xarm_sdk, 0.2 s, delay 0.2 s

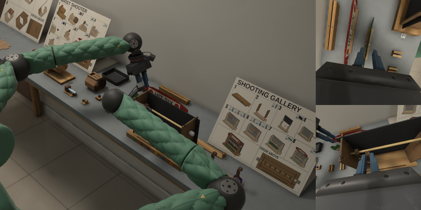R 768 -1 173, 80 -4 -60, -5 -100 0, 11. L 973 189 103, -2 -37 -93, -100 5 0, 24. Base. Camera -215 -821 1124, 64 50 -58, 64 -77 4
right.set_servo_cartesian([768.3, -1.2, 173.3, 179.8, -52.9, -2.8])
right.set_gripper_position(87)
left.set_servo_cartesian([972.5, 188.7, 103.0, -179.9, -22.0, -93.1])
left.set_gripper_position(184)
base.move(0.0, 0.0, 0.0)

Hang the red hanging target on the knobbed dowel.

right.set_servo_cartesian([776.1, -1.7, 172.7, 179.9, -52.9, -2.8])
right.set_gripper_position(2)
left.set_servo_cartesian([972.6, 188.6, 103.0, -179.9, -21.9, -93.1])
